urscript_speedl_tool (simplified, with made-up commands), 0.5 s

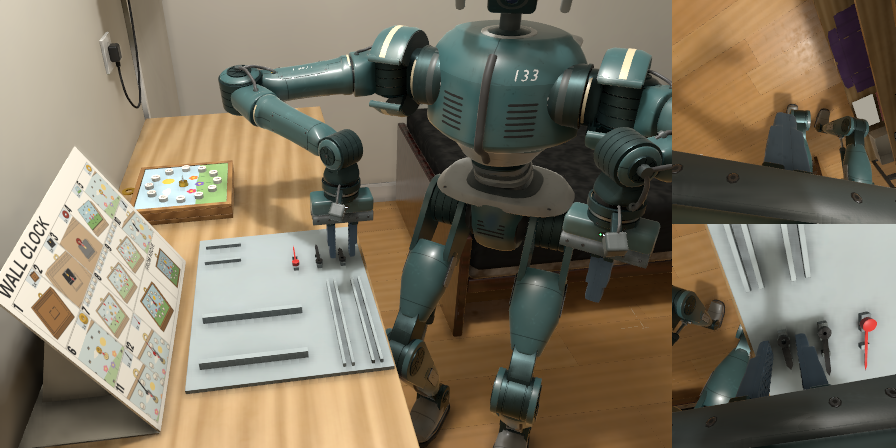R -7 651 975, -1 100 0, -99 -1 -14, 26. L 352 542 692, 0 100 1, -83 0 55, 0. Base. Camera 690, -1 52 85, 100 3 0

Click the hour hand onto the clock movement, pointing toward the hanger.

right: speedl(in_tool([0.000, 0.000, 0.016, 0.01, 0.01, 0.00]), a=5)
right: rq_move(255)
left: speedl(in_tool([0.000, 0.000, 0.000, 0.00, 0.00, 0.00]), a=5)
left: rq_move(255)
set_base([0.000, 0.000, 0.000])
